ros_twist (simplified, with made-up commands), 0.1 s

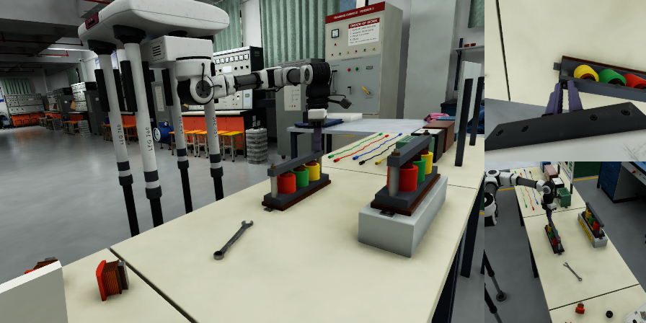R 627 176 124, 0 0 -100, 42 -91 0, 11. Base. Camera 1083 -609 312, -70 67 -25, 71 70 -7

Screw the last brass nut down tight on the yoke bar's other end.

twist: {linear: {x: -0.003, y: 0.005, z: 0.000}, angular: {x: 0.00, y: 0.00, z: -2.07}}
gripper: {position: 0.000}
cmd_vel: {linear: {x: 0.000, y: 0.000}, angular: {z: 0.00}}
